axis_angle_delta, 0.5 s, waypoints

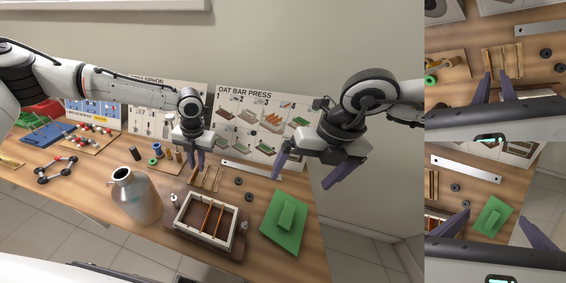R 421 -180 146, 0 0 -100, 0 -100 0, 128. L 455 140 74, 0 0 -100, -10 -100 0, 24. Base. Head 12 43. Camera 151 17 503, 72 15 -68, 21 -98 0

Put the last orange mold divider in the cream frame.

right position: 0.0 0.1 0.1
left position: 1.2 1.1 -2.4; rotation: -0.10 -0.06 -0.99 0.4
base: -0.1 0.0 0.0
